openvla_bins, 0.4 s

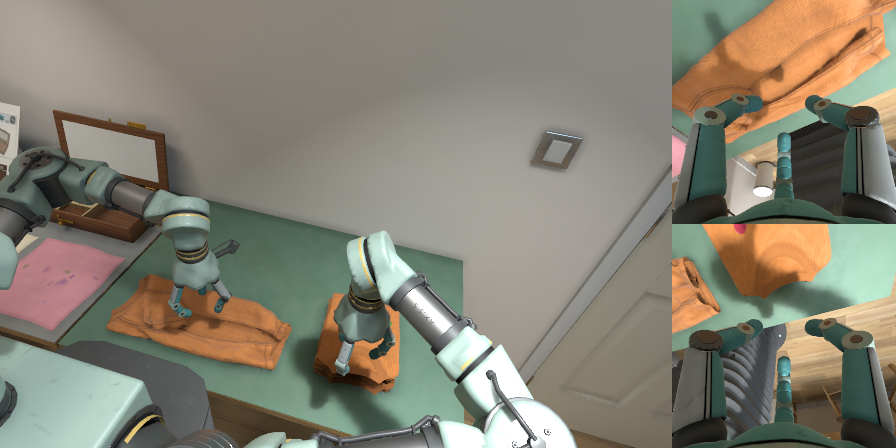R 34 237 717, -9 77 63, 50 59 -64, 55, tips 0 -36 147, 31 18 147, -31 18 147. L -294 173 851, -10 77 63, 96 23 -14, 55, tips 0 36 147, 31 -18 147, -31 -18 147. Base. Camera 819, 10 -77 -63

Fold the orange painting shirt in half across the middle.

128 128 128 128 128 128 99 128 128 128 128 128 128 128 128 128 152 132 129 128 126 130 95 128 128 128 127 129 128 129 129 128 128 128 128
